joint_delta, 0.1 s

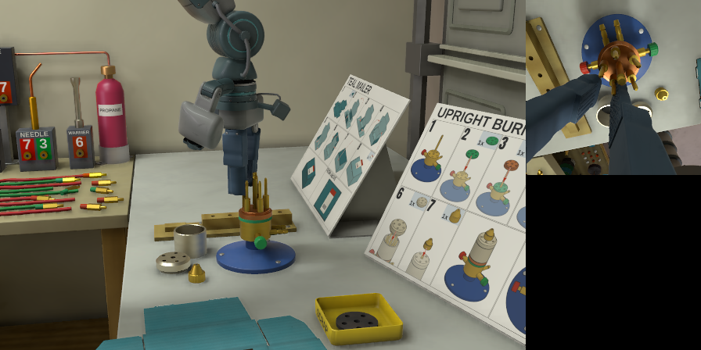R joints 11 46 93 0 41 -136, 617 -115 123, 0 0 -100, -82 -57 0, 16. Torso joints 229. Base. Camera 97 -1012 427, 52 82 -26, 84 -54 -1

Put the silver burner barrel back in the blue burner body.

R501492501500507499500 B500500500
